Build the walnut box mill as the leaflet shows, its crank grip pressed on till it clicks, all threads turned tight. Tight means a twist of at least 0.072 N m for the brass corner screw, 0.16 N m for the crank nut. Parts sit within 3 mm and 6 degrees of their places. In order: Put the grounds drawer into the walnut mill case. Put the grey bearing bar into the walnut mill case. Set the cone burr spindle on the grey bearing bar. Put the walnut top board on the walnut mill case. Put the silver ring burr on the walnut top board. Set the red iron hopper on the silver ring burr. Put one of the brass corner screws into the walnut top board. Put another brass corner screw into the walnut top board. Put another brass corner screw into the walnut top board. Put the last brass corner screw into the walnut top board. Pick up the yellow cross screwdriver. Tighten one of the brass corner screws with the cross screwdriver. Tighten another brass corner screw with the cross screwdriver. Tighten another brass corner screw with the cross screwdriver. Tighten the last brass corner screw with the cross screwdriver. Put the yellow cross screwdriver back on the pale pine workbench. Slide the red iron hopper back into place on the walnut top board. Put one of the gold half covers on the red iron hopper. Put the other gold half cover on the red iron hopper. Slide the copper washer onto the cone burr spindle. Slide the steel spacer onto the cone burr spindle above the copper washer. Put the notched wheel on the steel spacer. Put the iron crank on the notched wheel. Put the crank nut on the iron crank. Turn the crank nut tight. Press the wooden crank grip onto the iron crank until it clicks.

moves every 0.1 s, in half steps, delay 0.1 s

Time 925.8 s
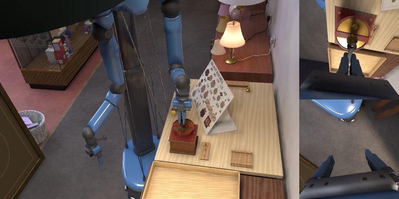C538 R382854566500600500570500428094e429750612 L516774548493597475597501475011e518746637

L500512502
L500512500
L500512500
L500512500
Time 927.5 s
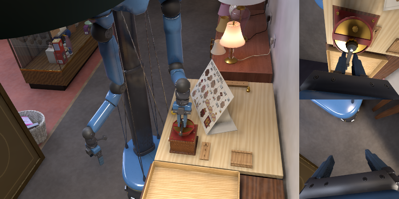C538 R382854566500600500570500428094e429750612 L516778548493597475597501475021e518746639

L507466484
L514464467
L542474452500500498500
L573488445502502494500
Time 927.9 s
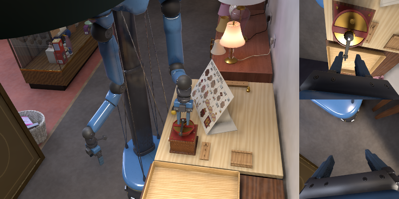C538 R382854566500600500570500428094e429750612 L521771542493597475597500475037e519744630

L594500453502502494500
L606506469502502494500
L609510485502500492500
L608510495502500492500
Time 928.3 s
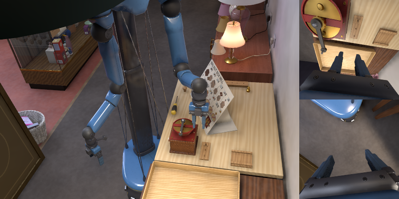C538 R382854566500600500570500428094e429750612 L543772534497597478596496473037e527739621

L608514507502502494500
L607516513502502494500
L607518521504502494500
L605518527504502494500
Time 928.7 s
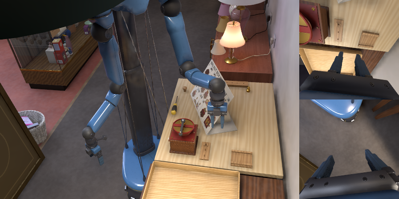C538 R382854566500600500570500428094e429750612 L567775537501598480596493471037e536736620

L601518533502502494500
L598520541504502496500
L596520547504502496500
L596520551504502496500
